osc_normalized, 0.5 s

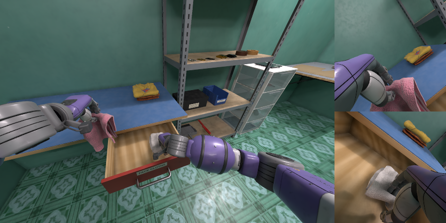R 560 -116 694, 13 1 -99, 99 4 13, 43, tips 15 20 124, 21 78 125, 4 78 125, -13 75 121. L 580 126 953, 47 -6 -88, -87 11 -47, 6, tips 12 -39 123, 21 -59 124, 4 -61 125, -12 -56 122. Base. Head -17 36. Camera 202 -26 1202, 78 -24 -58, -30 -95 0

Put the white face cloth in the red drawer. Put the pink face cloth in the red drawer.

[0.002, -0.001, 0.181, 0.000, 0.000, 0.000, 0.15, -0.001, -0.010, 0.000, 0.000, -0.010, -0.001, -0.001, -0.008, -0.001, 0.000, 0.009, 0.000, 0.000, 0.000, 0.000, 0.000, 0.000, 0.000, 1.00, 0.000, 0.000, 0.000, 0.000, 0.000, 0.000, 0.000, 0.000, 0.000, 0.000, 0.000, 0.000, 0.000, 0.000, 0.000, 0.000, 0.000]
